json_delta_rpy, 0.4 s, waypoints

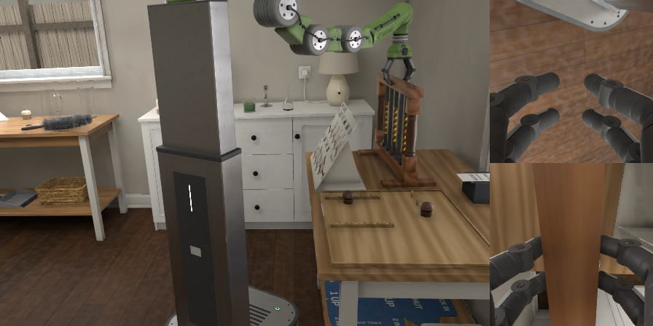R 643 -424 1129, 0 0 -100, -54 84 0, 39, tips 19 -27 146, 18 28 146, -18 28 146, -18 -27 146. L 75 287 606, -36 -2 -93, -88 -33 34, 20, tips 18 18 146, 18 -18 146, -18 -18 146, -18 18 146. Base. Camera -1163 -929 1402, 77 55 -31, 56 -82 -5

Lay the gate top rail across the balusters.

{"right": {"position": {"x": -1.1, "y": 0.5, "z": -3.7}, "rotation": {"roll": -0.1, "pitch": 0.0, "yaw": 0.0}, "grip": 0.20, "thumb": {"thumb_x": -0.1, "thumb_y": 30.3, "thumb_z": -13.2}, "index": {"index_x": 0.0, "index_y": -41.9, "index_z": -20.7}, "middle": {"middle_x": 0.0, "middle_y": -42.1, "middle_z": -21.3}, "ring": {"ring_x": 0.0, "ring_y": 42.5, "ring_z": -21.2}}, "left": {"position": {"x": -0.2, "y": 0.0, "z": 0.1}, "rotation": {"roll": -0.1, "pitch": 0.0, "yaw": 0.0}, "thumb": {"thumb_x": 0.0, "thumb_y": 0.1, "thumb_z": 0.0}, "index": {"index_x": 0.0, "index_y": -0.3, "index_z": 0.1}, "middle": {"middle_x": 0.0, "middle_y": -0.3, "middle_z": 0.1}, "ring": {"ring_x": 0.0, "ring_y": 0.3, "ring_z": 0.1}}, "base": {"forward": 0.1, "left": 0.1, "turn_left": 0.0}}
